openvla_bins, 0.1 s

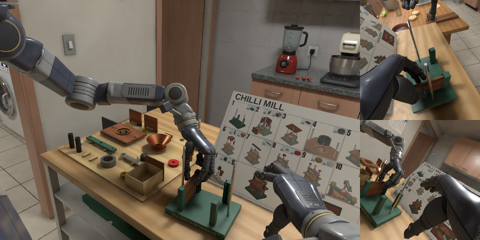R 171 166 527, -19 43 88, 3 -90 44, 96, tips 15 -12 123, 21 106 124, 4 106 125, -13 107 122, -28 104 102. L 36 156 712, -23 97 2, -88 -22 43, 15, tips 15 -32 124, 24 -62 126, 7 -62 125, -10 -40 62, -22 -40 56. Base. Camera 1392, 3 -92 -40

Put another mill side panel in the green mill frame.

128 128 128 128 128 128 255 128 128 128 128 128 128 128 128 128 128 128 128 128 128 128 128 128 128 128 128 128 39 128 128 128 128 128 128 128 128 128 128 128 129 128 128 128 128 128 128
